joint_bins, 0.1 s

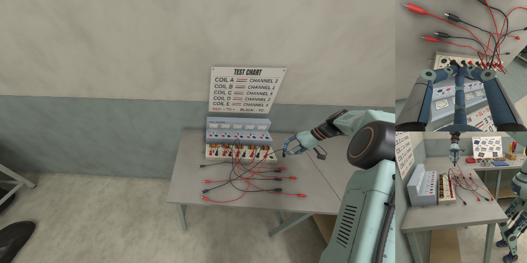R joints 33 42 68 31 76 -123, 537 -220 154, 10 46 -88, 16 87 47, 4, tips 0 -16 146, 8 -1 142, -6 0 142. Torso joints 282. Base. Camera 56 215 691, 75 5 -66, 6 -100 0

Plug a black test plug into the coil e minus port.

130 147 104 146 141 133 9 128 128 128 128 128 128 128 128 128 128 128 128 128
